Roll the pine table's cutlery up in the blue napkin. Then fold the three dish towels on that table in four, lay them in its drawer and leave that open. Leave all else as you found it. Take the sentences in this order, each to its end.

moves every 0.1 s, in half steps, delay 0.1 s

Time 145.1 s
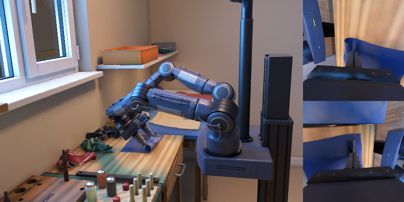C514 R495648649565574484572433482002e520560668 L486645610565574483428567518002e488570560

hold
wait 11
R502498498500500500513 L502500498502500500513
hold
hold
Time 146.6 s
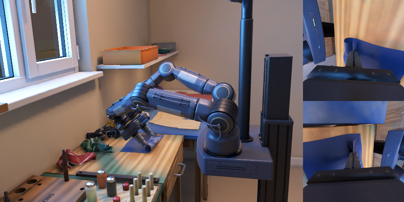C514 R495648649565574484572433482002e520559668 L486646609565574484428567518012e488570559

hold
hold
hold
hold
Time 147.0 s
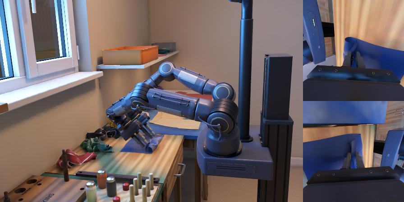C514 R495648649565574484572433482015e520559668 L486646610565574484428567518015e488570559

hold
R500498498 L500498498
R494496499 L494496499
R488490501500500502503 L488492503500500502503
R479484504502500504500 L479488506500502504500
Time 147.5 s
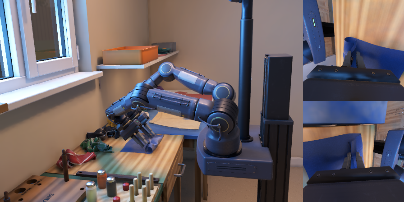C514 R493647649565574484572433482015e520560668 L484645610565574484428567518015e488570560

R473482505501500508505 L473486507501502508505
R471480507503500510500 L471486507503500510500
R471478507504500515503 L471484507502500514503
R471480507504500519500 L471484505504500519500
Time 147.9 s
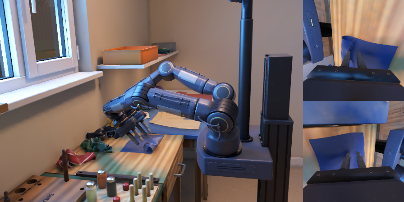C514 R487643650559579485577439480023e520558667 L478642612559579484423561519023e489569562

R473482505506500523500 L473486505506500523500
R477484504505500525500 L475488503507500525500
R483484504505500525504 L479488504507500525504
R485486504507500525500 L484490502505500525500
